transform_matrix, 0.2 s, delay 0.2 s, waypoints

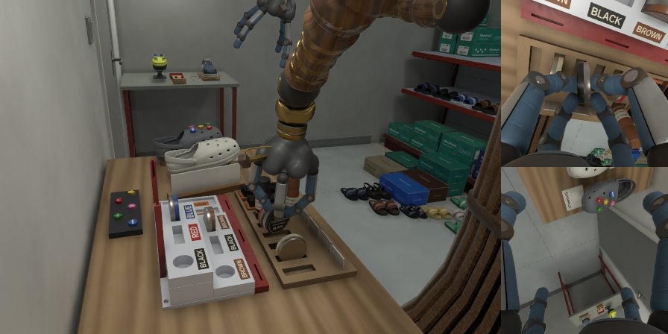R 591 -475 415, 37 -17 -91, 67 -63 39, 195, tips 0 -110 179, 109 0 179, 0 109 179, -109 0 179. L 557 65 118, 6 -8 -99, 98 -20 8, 23, tips 0 22 177, 21 -4 177, 3 -21 176, -20 3 177. Camera 646 774 531, -3 -91 -40, -100 2 3
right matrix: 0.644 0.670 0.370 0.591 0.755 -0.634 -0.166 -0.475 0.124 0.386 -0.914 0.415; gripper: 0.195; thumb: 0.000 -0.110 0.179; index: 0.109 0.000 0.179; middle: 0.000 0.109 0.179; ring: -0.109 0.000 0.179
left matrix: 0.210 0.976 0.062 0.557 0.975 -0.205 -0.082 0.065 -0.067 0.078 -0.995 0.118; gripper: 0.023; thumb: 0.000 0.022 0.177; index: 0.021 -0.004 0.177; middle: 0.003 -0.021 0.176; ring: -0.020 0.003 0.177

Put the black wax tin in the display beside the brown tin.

right matrix: 0.644 0.670 0.370 0.591 0.755 -0.634 -0.166 -0.475 0.123 0.386 -0.914 0.415
left matrix: -0.037 0.973 0.230 0.585 0.992 0.063 -0.105 0.070 -0.116 0.224 -0.968 0.129; gripper: 0.008; thumb: 0.000 0.012 0.171; index: 0.006 0.011 0.168; middle: -0.007 -0.007 0.168; ring: -0.005 -0.007 0.168
